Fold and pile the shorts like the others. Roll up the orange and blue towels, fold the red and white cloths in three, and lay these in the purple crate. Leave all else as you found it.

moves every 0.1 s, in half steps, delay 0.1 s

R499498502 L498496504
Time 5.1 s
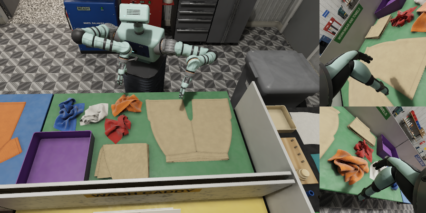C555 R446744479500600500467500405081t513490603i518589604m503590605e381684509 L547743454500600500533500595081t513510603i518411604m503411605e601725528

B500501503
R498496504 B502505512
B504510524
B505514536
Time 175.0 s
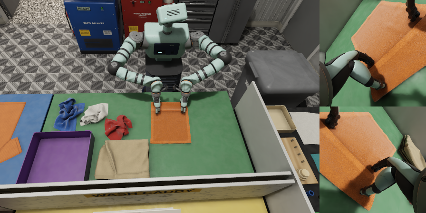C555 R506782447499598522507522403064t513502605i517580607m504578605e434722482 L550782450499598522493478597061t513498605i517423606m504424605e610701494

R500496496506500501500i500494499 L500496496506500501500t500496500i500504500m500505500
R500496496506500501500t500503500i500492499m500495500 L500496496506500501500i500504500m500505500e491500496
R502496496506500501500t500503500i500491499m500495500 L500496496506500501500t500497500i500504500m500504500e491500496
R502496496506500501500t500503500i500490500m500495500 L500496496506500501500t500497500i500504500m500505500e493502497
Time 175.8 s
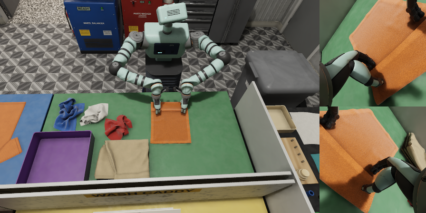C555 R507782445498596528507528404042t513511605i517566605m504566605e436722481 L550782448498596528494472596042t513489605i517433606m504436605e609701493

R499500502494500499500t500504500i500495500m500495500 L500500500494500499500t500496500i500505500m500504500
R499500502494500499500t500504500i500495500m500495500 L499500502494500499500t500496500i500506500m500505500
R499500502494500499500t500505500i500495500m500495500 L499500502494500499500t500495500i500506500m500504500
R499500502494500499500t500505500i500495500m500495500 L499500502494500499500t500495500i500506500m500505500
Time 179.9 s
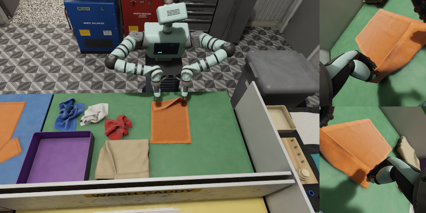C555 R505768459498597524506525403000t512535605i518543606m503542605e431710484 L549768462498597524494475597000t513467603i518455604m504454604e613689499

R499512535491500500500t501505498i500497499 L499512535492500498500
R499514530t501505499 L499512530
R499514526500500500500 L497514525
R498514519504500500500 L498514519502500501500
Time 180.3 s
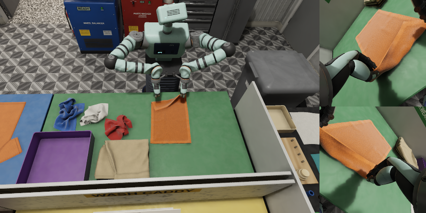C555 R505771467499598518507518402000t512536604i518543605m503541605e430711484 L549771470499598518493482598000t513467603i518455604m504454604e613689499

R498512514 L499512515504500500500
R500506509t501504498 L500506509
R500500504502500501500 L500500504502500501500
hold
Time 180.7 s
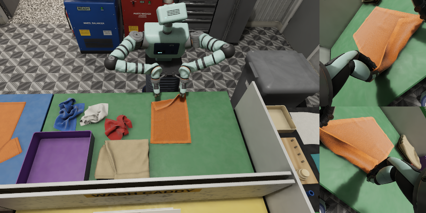C555 R505774470499598520507520402000t512536604i518543605m503541605e430713484 L549774473499598520493480598000t513467603i518455604m504454604e613690498

Rm501499499
hold
R502492496498494499500t500501500i500500499m500501500 L500494500
R501486489498490499500t500498500i500502500m500503500 L499490497500498500500
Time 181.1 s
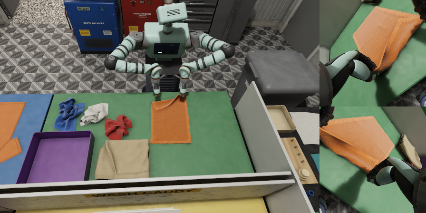C555 R505774470498598521507521402000t512536604i518543605m504541605e430713484 L549774473498598521493479598000t513467603i518455604m504454604e613691498

R501482483497486501500t500491500i501510501m500510501 L498486495
R502482481496482500500t500496500i500504500m500504500 L499484493500496500500
R503486479496482498500t500493500i500507500m500507500 L501484494
R505488476496482498500t500497500i499503500m500503500 L501484494500496500500
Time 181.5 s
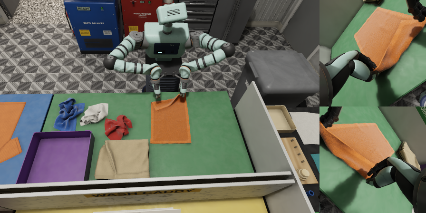C555 R505771466496598518519518403005t512530604i519549605m504548605e428713485 L549771471498598521491479597000t513467603i518455604m504454604e613689499

R508494473496480498500t501492500i500508500m500508500 L500482491498496499500
R509498471496480498500t501498500i500502500m500503500 L500480491498496499500
R514502471498482499500t501494500i500506500m500507500 L500482491500496500500
R518504471498484499500t500498500i500502500m500503500 L500482491500496500500
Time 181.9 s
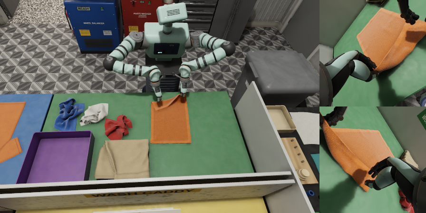C555 R507770459495599516533516407017t513525604i518554605m504554605e427715485 L549768469498598520488480597000t513467603i518455604m504454604e613687499

R523508471496484498500t500492500i500507500m500507500 L502482492500496500500
R524510473496486498500t500497500i500502500m500502500 L501484494
R522510477496488498500t500493500i500506500m500506500 L500486496500498500500
R517510482496490498500t500493500i500507500m500507500 L500488496
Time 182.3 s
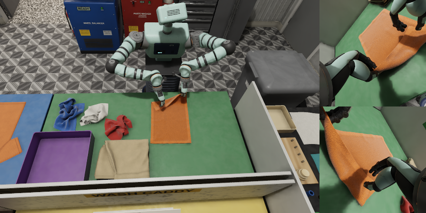C555 R512773452494599513543515411028t513519604i518560605m503560605e431719483 L549765467497598521486479597000t513467603i518455604m504454604e612686500

R509506491 L499492497500498500500
hold
R501496503
hold
hold
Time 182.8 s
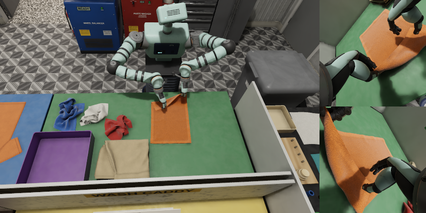C555 R514774450494599512546514412041t512513604i518566605m503566605e433721483 L549764466497598521485479597000t513467603i518455604m504454604e612685500

hold
R505500503504500502500
R513502501507502503500i499499500m500499500
R515504501506502505500 L501498503
R517508501508502506500t500501500i500499500
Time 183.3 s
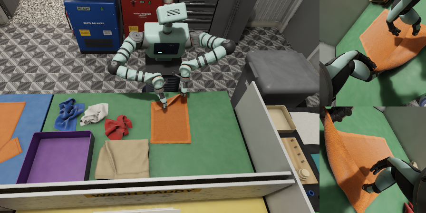C555 R515775450493599515545517412041t512512604i518566605m503566605e435721482 L549764466497598521485479597000t513467603i518455604m504454604e612685500

R515512501511502505500
R513514501511504505500i500499500
R506514501507502503500
R502516501505502503500
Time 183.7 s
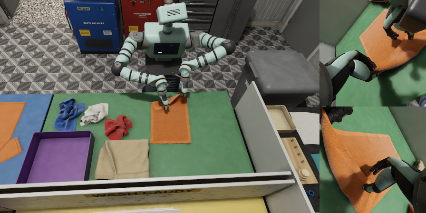C555 R518778450489597523543525413040t513513604i518565605m503566605e441722480 L549764466497598521485479597000t513467603i518455604m504454604e612685500

R499516502
R499514502t500502500i500498500m500497500
R498506504500500500500t500504500i500497500m500499500
R497500505502500501500t500502500m500498500
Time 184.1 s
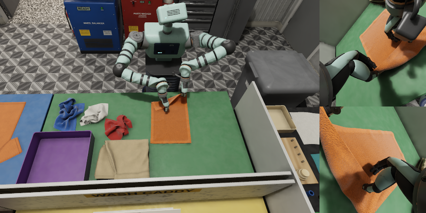C555 R518782450488596525542528414039t513513604i518564606m503565605e442724480 L549764466497598521485479597000t513467603i518455604m504454604e612685500

R497498505504500502500t500501500
R497498505504500502500t500505499i500495499m500497499
R497496505504500502500t500504500i500497500m500496500
R497496505504500502500i500498500m500499500
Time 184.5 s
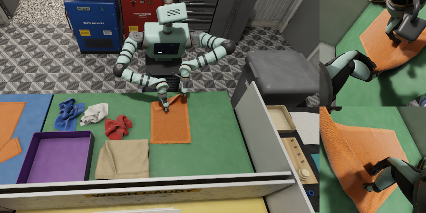C555 R518782451487595527541530414033t513517604i518561605m503563605e442724479 L549764466497598521485479597000t513467603i518455604m504454604e612685500

R499498506505500503500t500500501i500499500m500499500
R499498506505500503500t500503500i500496500m500495500
R498498504505500503500t500504500m500496500
R498498504507500503500t500505500i500495500m500496500
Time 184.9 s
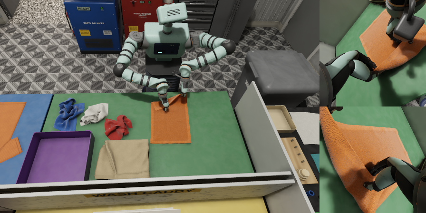C555 R518782452485594531541534415027t513520604i517558605m504559605e443723479 L549764466497598521485479597000t513467603i518455604m504454604e612685500

R497498505509500504500t500504500i500497500m500496500
R499498506509500504500m500499500
R500498504505500503500t500507498i500495498m500497499
R498498504504500502500t500503500i500496500m500496500
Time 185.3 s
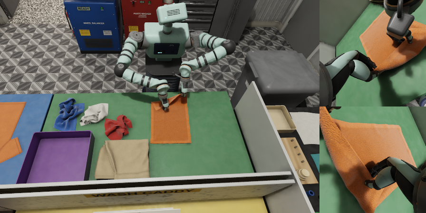C555 R517783453482591537540541418017t513524604i517553605m504555605e445723479 L549764466497598521485479597000t513467603i518455604m504454604e612685500

R498498504504500502500t500503500
R498498504504500502500t500501501i500498501m500496501
R499498502504500502500t500503500i500498500m500496500
R499498502505500503500i500497499m500499499
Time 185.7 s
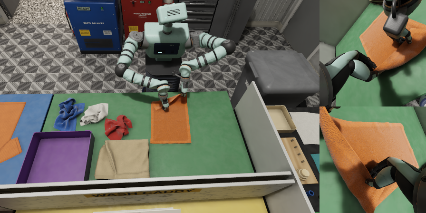C555 R517783453481590540539544419009t513528604i517550605m504551605e445723479 L549764466497598521485479597000t513467603i518455604m504454604e612685500

R498500504506500505500t500501500i500498500m500498500
R498500504506500505500t500503500i500496500m500496500
R501498503505500503500t500504500
Ri500495500m500495500
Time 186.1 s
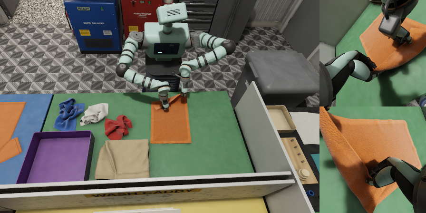C555 R517783453478587544538549421004t513531604i517547605m504547605e447722478 L549764466497598521485479597000t513467603i518455604m504454604e612685500

R499496502t500505500i500495499m500495500
Ri500494499m500495500
Rt500507500i500494498m500494500
Rt500507498m500497499
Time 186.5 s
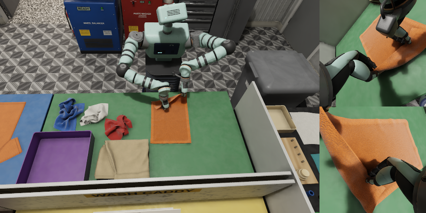C555 R517783454478587545538550422000t513531605i518544606m503543606e448722478 L549764466497598521485479597000t513467603i518455604m504454604e612685500

Rt501514495i499491497m500495497
Rt502520492i498488495m501493496
hold
Rt502519493
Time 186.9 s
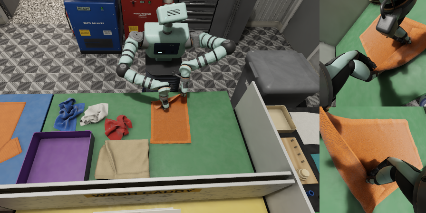C555 R517783454478587545538550422000t512532606i518542605m503541606e448722478 L549764466497598521485479597000t513467603i518455604m504454604e612685500

hold
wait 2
R496490505496502498500
R492482507495506497500
R489476508495508497500
